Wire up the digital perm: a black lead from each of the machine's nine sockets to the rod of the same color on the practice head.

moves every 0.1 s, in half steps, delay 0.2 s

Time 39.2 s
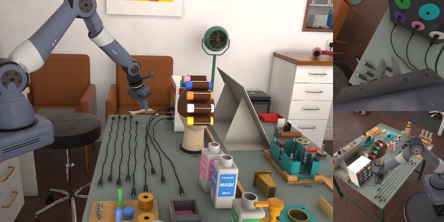C518 R473614604522592533584500446019e419495550

R471514484500462500500
R477518490500462500500
R485522492499462501500
R493522496499462501500
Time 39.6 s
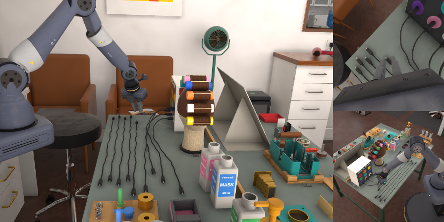C518 R468617602513592537595500468019e420495548

R497520497500466500500
R500510497501478499500
hold
R499498499
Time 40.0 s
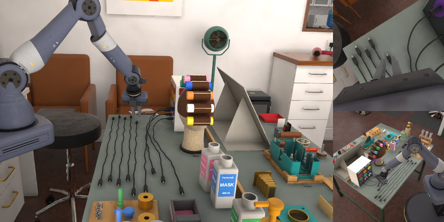C518 R467621601504592539600500490019e424498548

hold
R499502499500498500500
R499520499499484501500
R499540499499472501500
R499542499500476500500
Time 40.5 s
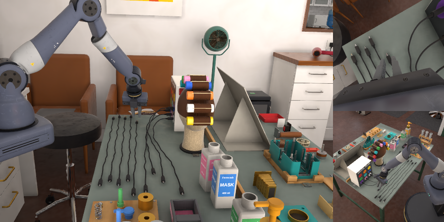C518 R467624601500592539600500499019e425500549

R499530499500486500500
R500514497
R501504499
hold
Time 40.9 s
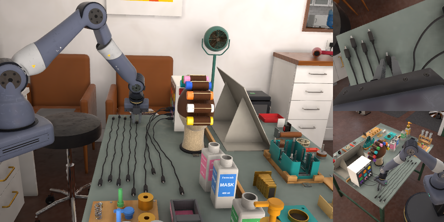C518 R467630601496592538600501508019e429506550

R499500499
R499500499500500500481
hold
R499498499
hold
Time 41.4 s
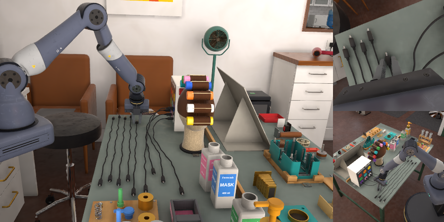C518 R467630601496592538600501508013e429506550

hold
hold
R499488499500516500500
R500478497500532500500
R501470499501538499500
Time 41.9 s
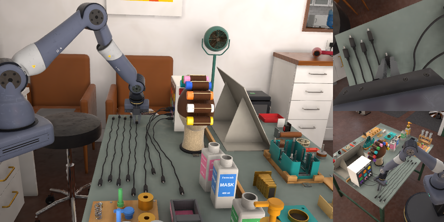C518 R467630601497592538600501507012e429505550

R506468500501538499500
R513464498500536500500
R521462498500536500500
R530460497500538500500
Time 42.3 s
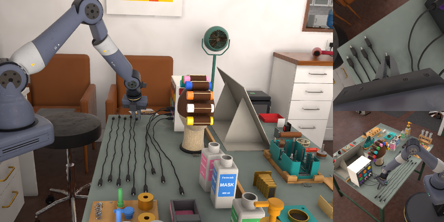C518 R468624601508592538598500479012e424499549

R535462500500538500500
R540466498500538500500
R542466498500538500500
R542468498500538500500
